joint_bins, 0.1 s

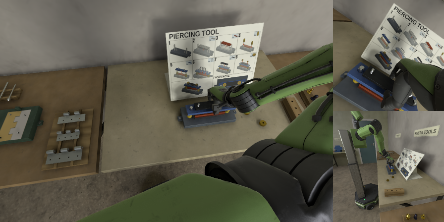R joints -55 110 129 -45 122, 386 -345 92, 2 4 -100, 97 -22 1, 23, tips 16 20 108, 17 71 108, 6 45 62, -10 43 56. Torso joints 777. Base. Camera 113 -25 666, 48 -19 -86, -37 -93 0

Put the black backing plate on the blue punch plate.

128 128 128 128 128 73 129 129 127 128 128 128 128 128 131 128 128 131 128 128 128 128
